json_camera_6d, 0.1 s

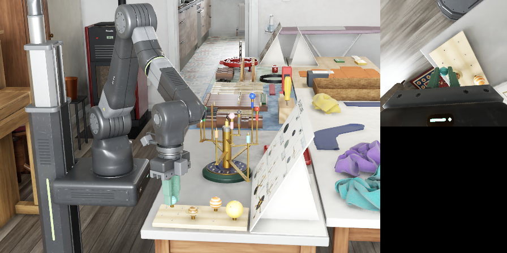R -48 190 1416, 2 96 28, 60 -24 76, 21. Camera 1435, -2 -96 -28
{"arm": {"position": [-0.048, 0.190, 1.416], "rotation": [-0.798, -0.153, 0.583, 0.602, -0.241, 0.761], "gripper": 0.021}}

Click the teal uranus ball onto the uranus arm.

{"arm": {"position": [-0.030, 0.141, 1.416], "rotation": [-0.798, -0.154, 0.583, 0.602, -0.241, 0.761], "gripper": 0.000}}
